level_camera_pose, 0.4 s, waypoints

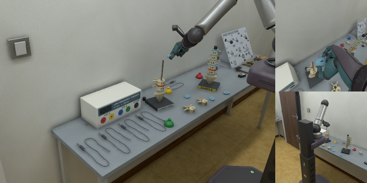R 199 505 1405, -52 85 11, 21 0 98, 21, tips 16 21 107, 17 70 108, 6 45 65, -10 42 58, -22 41 53. Base. Camera 817, 2 46 89, 100 -4 0
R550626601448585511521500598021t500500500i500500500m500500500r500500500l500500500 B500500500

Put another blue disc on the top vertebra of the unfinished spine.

R541629603448585511521500598006t500503499i501496499m500499501r500499500
